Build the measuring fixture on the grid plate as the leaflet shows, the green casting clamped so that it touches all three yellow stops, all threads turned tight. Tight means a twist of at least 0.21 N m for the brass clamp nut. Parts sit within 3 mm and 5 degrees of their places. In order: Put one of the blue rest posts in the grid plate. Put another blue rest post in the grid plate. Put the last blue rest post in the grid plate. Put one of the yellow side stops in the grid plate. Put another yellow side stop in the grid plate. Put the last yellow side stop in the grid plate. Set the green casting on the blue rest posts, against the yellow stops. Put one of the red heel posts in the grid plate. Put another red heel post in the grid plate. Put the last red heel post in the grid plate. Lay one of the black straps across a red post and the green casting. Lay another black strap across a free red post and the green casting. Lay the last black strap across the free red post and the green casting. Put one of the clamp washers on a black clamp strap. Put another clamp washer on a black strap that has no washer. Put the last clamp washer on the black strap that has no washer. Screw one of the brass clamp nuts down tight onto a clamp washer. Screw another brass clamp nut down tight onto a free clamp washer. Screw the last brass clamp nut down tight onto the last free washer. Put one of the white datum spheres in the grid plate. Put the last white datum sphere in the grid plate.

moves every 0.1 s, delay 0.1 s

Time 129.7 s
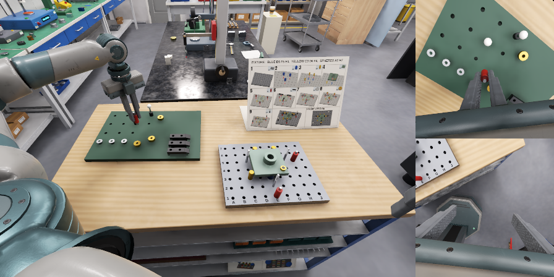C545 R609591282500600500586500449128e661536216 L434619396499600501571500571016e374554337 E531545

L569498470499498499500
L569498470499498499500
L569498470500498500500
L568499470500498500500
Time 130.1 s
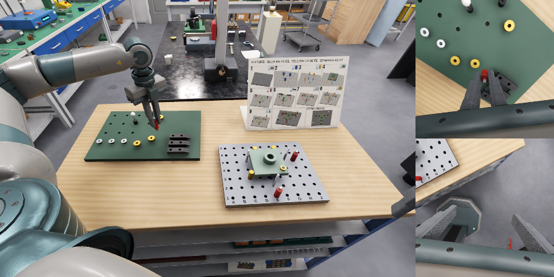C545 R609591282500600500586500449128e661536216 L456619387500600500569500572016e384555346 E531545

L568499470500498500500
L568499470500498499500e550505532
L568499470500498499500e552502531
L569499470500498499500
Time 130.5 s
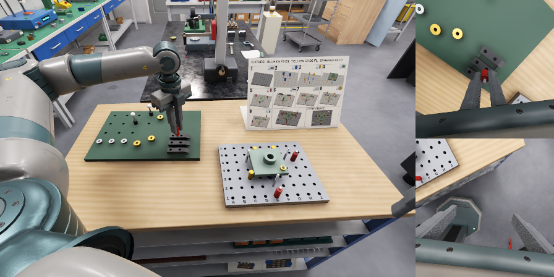C545 R608591281500600500586500449128e660536216 L478619378499600500567500574016e398557356 E531545

L568500470500498499500
L568502470499498500500
L568503470500498499500
L568505470500498499500
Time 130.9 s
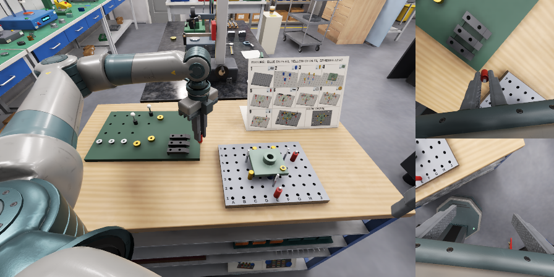C545 R608591281500600500586500449128e660536216 L499620369500600500566500575016e418558365 E531545

L565509471500498499500
L561513473500498500500
L551517477500498500500
L536518483500498499500e538509504
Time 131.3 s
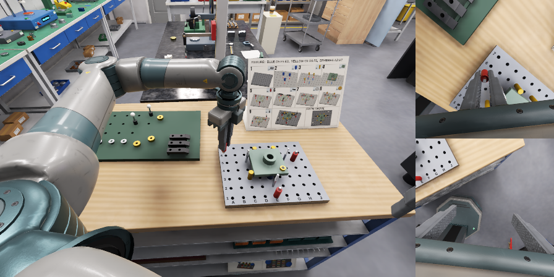C545 R608591281500600500586500449128e660536216 L520623360499600500564500577016e438562369 E531545

L521516490e522509501
Le510505500
hold
hold
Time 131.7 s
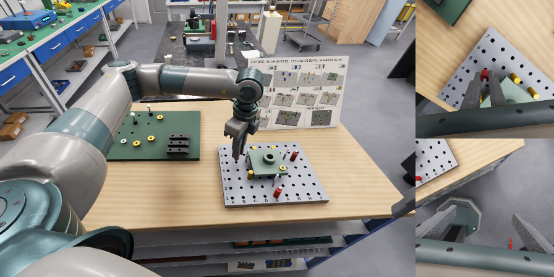C545 R608591281500600500586500449128e660536216 L527628357500600500563500578016e443564369 E531545

hold
hold
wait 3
L498500500
hold
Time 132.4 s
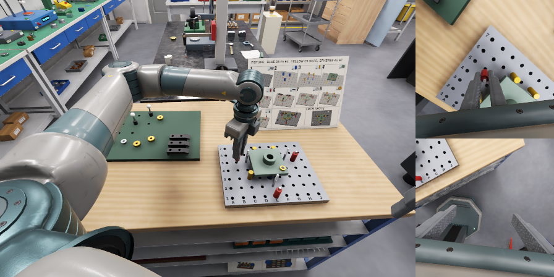C545 R608591281500600500586500449128e660536216 L527628357500600500563500578016e443564369 E531545

hold
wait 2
L499500500
L499502500
L500504501
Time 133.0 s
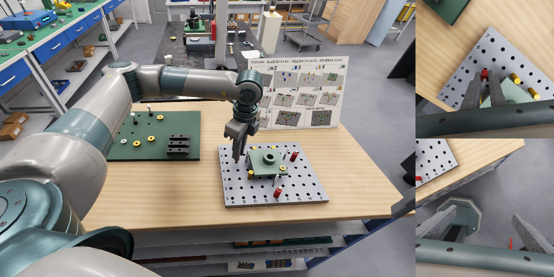C545 R608591281500600500586500449128e660536216 L527629357500600500563500578016e443564369 E531545

L500506500
L500506500
L499507499
L499507499
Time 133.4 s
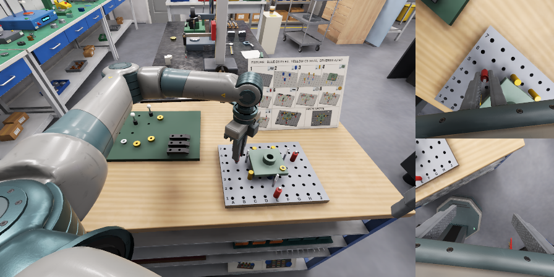C545 R608591281500600500586500449128e660536216 L527631358500600500563500578016e443566369 E531545

L499507499
L499507499
L499506499
hold
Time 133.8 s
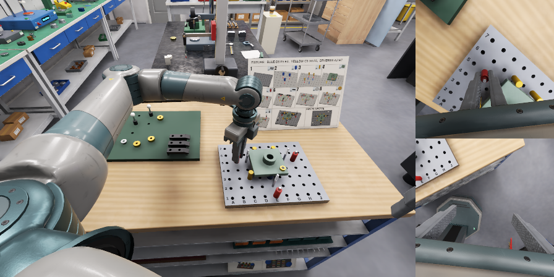C545 R608591281500600500586500449128e660536216 L527633358500600500563500578016e443567369 E531545

hold
hold
L499500499500500500512
hold
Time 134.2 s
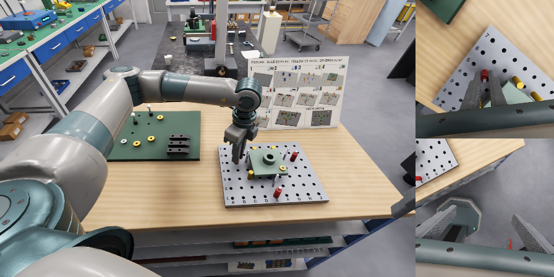C545 R608591281500600500586500449128e660536216 L527634358500600500563500578025e443567369 E531545

hold
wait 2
L499491500
L499479500500499500500
L495461501500495500500
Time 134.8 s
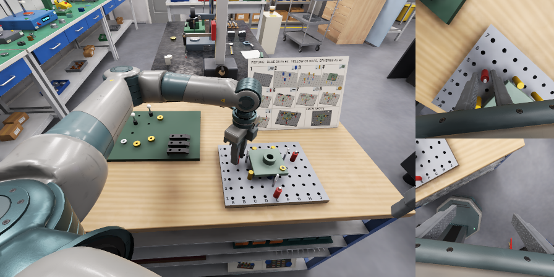C545 R608591281500600500586500449128e660536216 L527633358500600500563500578028e443566369 E531545

L488446502500490500500
L472447505500486500500
L452460509500484500500
L437476513500482500500
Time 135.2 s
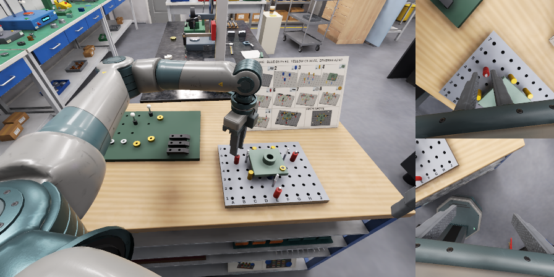C545 R608591281500600500586500449128e660536216 L522618359500600500554500584028e436558369 E531545

L428488515500482500500
L425496516500481500500e429494479
L425501516499481501500e429496475
L426507516499481501500e431498471
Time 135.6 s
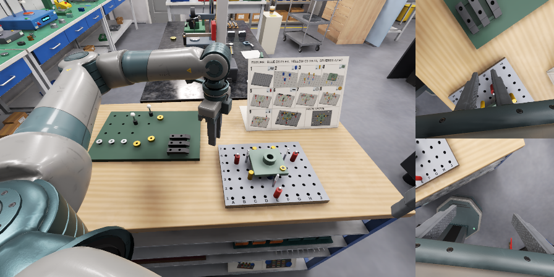C545 R608591281500600500586500449128e660536216 L501614364501600501536499593028e413556363 E531545

L428513515500481501500e435501468
L435524513500481501500
L445535511500482500500
L461538508500484500500
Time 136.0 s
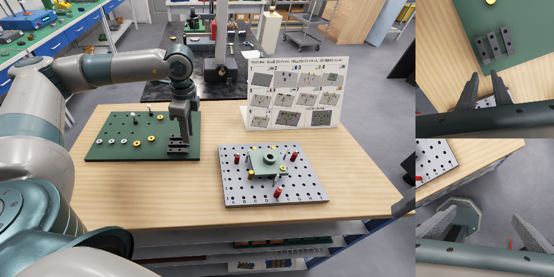C545 R608591281500600500586500449128e661536216 L479619369500600500516500599028e393557353 E531545

L477535504500486500500
L489524502
L496513500501495501500
hold
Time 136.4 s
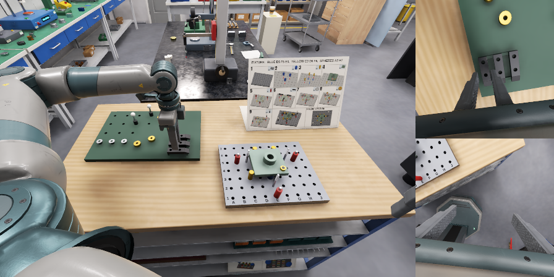C545 R609591282500600500586500449128e661536216 L471630371500600500502500600028e389560349 E531545

hold
hold
hold
hold
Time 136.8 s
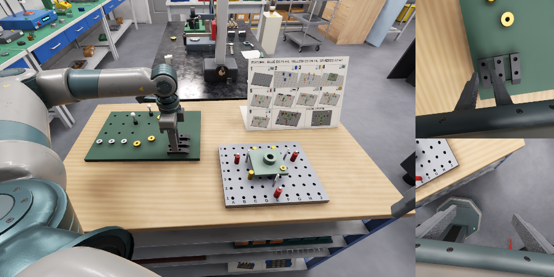C545 R608591281500600500586500449128e660536216 L471631371500600500501500600028e389560349 E531545

hold
L501499499
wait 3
Re499505502 L501508499500498500500e502509501
L502515499
L502518499500498500500
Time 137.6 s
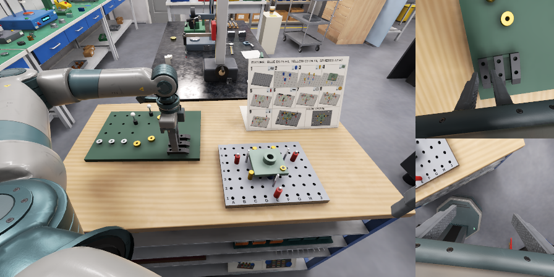C545 R608591282500600500586500449128e660537216 L471631371500600500500500600028e389561350 E531545

L501514499
L500510499
L500507499
L500504499
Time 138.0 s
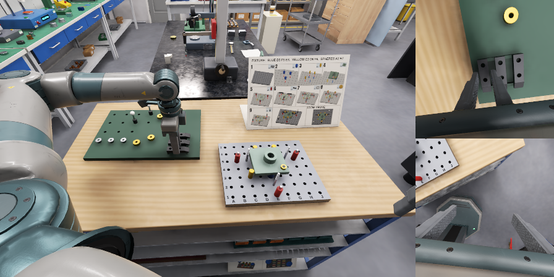C545 R608589282500600500586500449128e660536216 L471635371500600500498500600028e389562350 E531545

hold
hold
hold
hold
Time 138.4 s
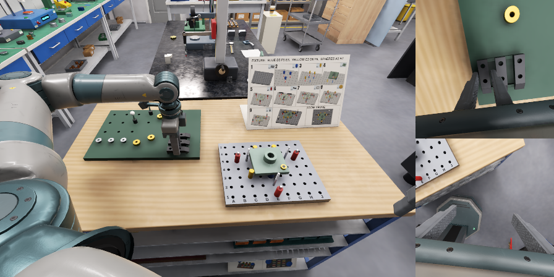C545 R608589281500600500586500449128e660536216 L472636371500600500499500600028e389562350 E531545

L500499499500500500472
hold
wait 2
L500493499
L500482499
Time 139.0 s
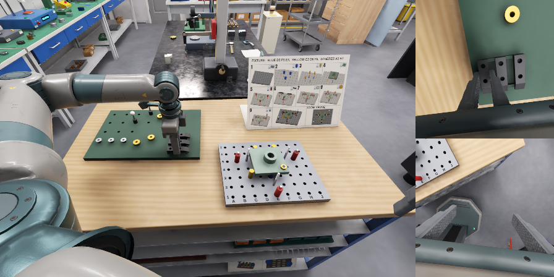C545 R608589281500600500586500449128e660536216 L472636371500600500499500600021e389562350 E531545

L506466498500499500500
L514451496
L528445493500499500500
L543449490500499500500
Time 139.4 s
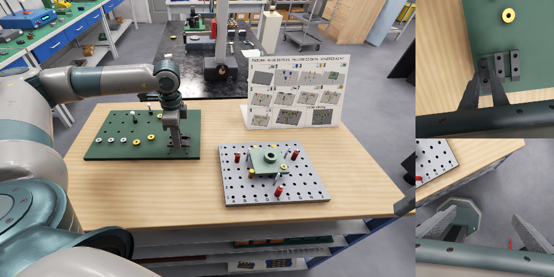C545 R608589281500600500586500449128e661536216 L475623370500600500497500600021e392559352 E531545

L556460487e552490531
L564472485e564490533
L569482484500499500500
L571489484
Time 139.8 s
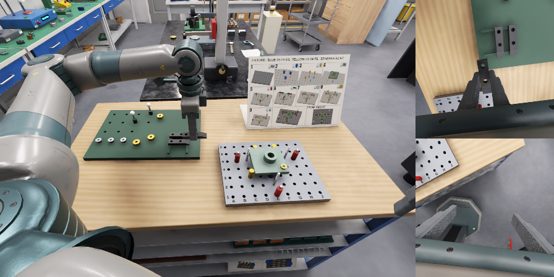C545 R608589281500600500586500449128e660535216 L494612366500600500497500600021e410555362 E531545

L572494484500499499500
L573499483500499499500
L571504483500499499500
L567508484
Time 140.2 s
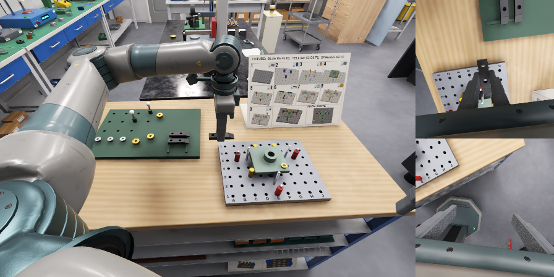C545 R608588281500600500586500449128e660535216 L517611362500600500495500600021e433555369 E531545

L556511487500499499500
L540514491
L524512494
L511508497
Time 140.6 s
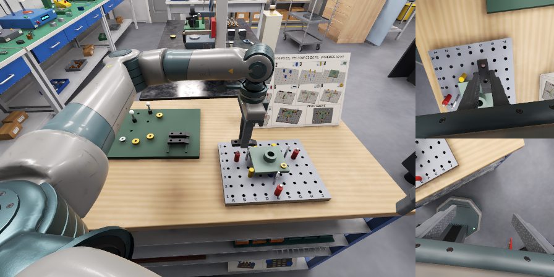C545 R608588281500600500586500449128e660535216 L532615358500600499495501600021e448558370 E531545

hold
hold
hold
hold
hold
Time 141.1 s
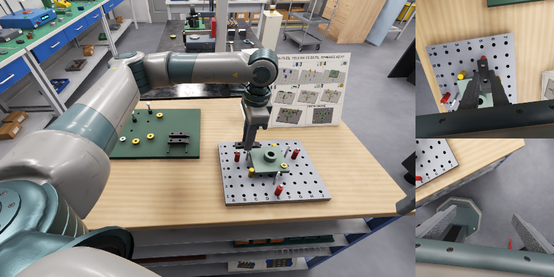C545 R608588281500600500586500449128e660535216 L533616358500600500495500600021e449558370 E531545

hold
hold
L498499499
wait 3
L499499499
L500500499
L500502499500499500500
L500504499
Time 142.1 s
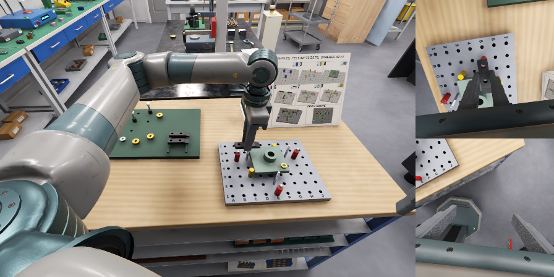C545 R608588281500600500586500449128e660535216 L533616358500600500495500600021e449559370 E531545

L499506499
L499506500
L499507500
L499506500
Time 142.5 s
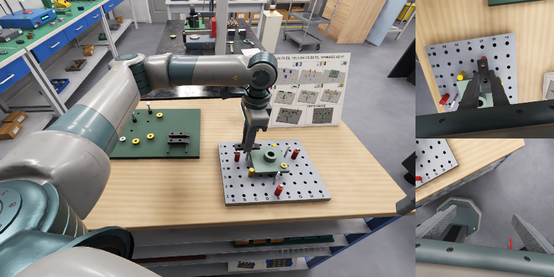C545 R608588281500600500586500449128e660535216 L533619358500600500494500600021e449560370 E531545

L499507499
L499506499
L499506499
L499506499
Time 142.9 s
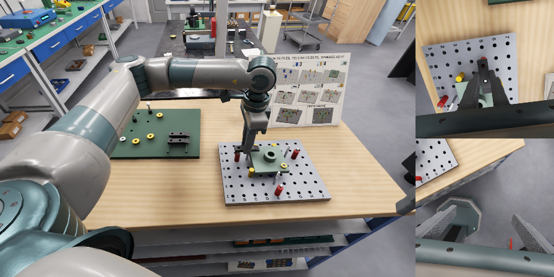C545 R608588281500600500586500449128e660535216 L533621358500600500494500600021e449561370 E531545

L499507499
L499507499
L499507500
L500505500
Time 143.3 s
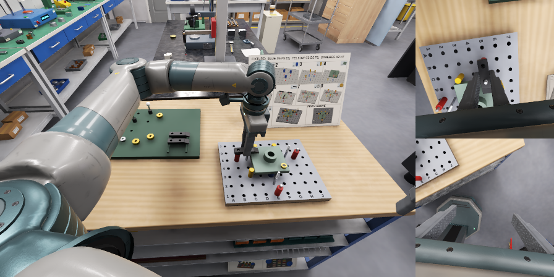C545 R608588281500600500586500449128e660535216 L533624358500600499494501600021e449563370 E531545

L500503499
hold
L499500499
hold
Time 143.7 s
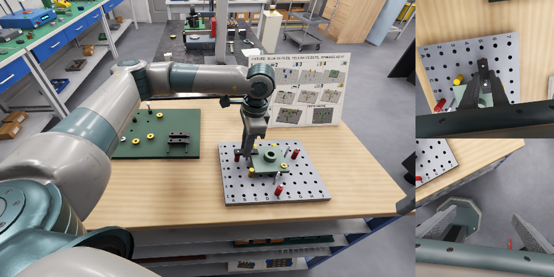C545 R608588281500600500586500449128e660535216 L533625358500600500494500600021e449563370 E531545

hold
L499500499500500500510
L499500499500500500507
hold
